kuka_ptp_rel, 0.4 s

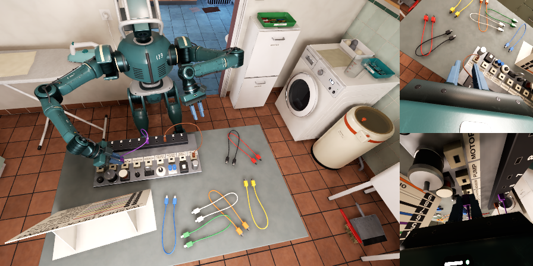R joints 94 53 -102 79 -54 65 114, 542 -236 100, 7 57 -82, -99 13 1, 17. L joints 112 44 -92 119 -107 93 89, 485 175 252, 58 15 -80, 27 -96 1, 28. Torso joints 390. Base. Camera 1042 -38 968, -53 22 -82, 29 95 6

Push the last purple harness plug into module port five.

R: PTP_REL {A1 -2.20, A2 0.03, A3 -0.26, A4 -0.12, A5 -0.32, A6 -1.89, A7 -1.34}
R: GRIP(0.1)
